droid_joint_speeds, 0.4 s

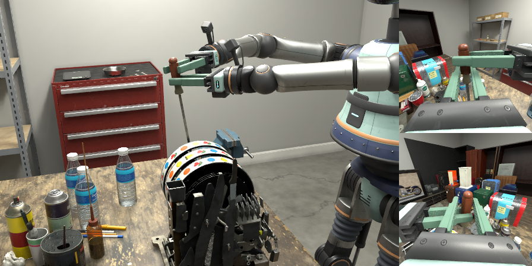R joints 101 13 -95 60 -133 11 61, 724 54 1329, 79 62 -4, 61 -78 -13, 35. L joints 110 27 -114 69 -130 -5 64, 719 50 1301, 76 -65 -8, -64 -76 4, 22. Torso joints 434. Camera 941 1044 1540, -25 -90 -35, -96 28 -2

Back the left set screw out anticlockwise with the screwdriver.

[-0.19, -0.06, 0.40, 0.13, -0.58, 0.54, 0.21, 0.56, -0.44, 0.10, 0.86, 0.25, -0.41, 0.78, -0.21, 1.00, 0.000]
